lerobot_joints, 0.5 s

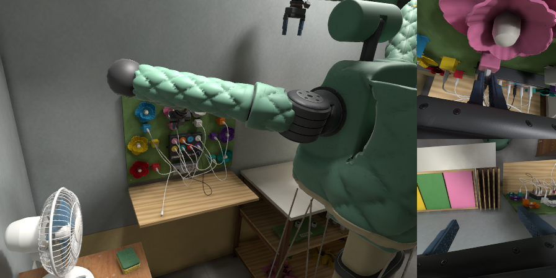R joints -19 135 40 101 -46 93 -144, 659 -337 884, 0 0 -100, 0 100 0, 110. L joints 103 49 -121 108 52 -46 -111, 866 244 379, 61 -10 -79, -17 -98 0, 10. Torso joints 903. Base. Camera -403 910 906, 76 -53 -38, -56 -83 5
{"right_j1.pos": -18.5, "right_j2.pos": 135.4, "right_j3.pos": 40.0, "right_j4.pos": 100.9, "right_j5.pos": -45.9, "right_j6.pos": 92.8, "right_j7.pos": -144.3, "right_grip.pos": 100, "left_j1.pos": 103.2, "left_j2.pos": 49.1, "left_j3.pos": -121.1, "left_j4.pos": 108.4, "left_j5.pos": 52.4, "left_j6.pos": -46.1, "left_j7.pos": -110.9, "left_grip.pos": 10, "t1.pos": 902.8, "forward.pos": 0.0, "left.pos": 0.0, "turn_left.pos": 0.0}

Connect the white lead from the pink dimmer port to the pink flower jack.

{"right_j1.pos": -18.5, "right_j2.pos": 135.4, "right_j3.pos": 40.0, "right_j4.pos": 100.9, "right_j5.pos": -45.9, "right_j6.pos": 92.8, "right_j7.pos": -144.3, "right_grip.pos": 100, "left_j1.pos": 103.3, "left_j2.pos": 49.3, "left_j3.pos": -121.1, "left_j4.pos": 108.7, "left_j5.pos": 52.6, "left_j6.pos": -45.9, "left_j7.pos": -111.4, "left_grip.pos": 20, "t1.pos": 902.8, "forward.pos": -0.1, "left.pos": 0.0, "turn_left.pos": 0.0}
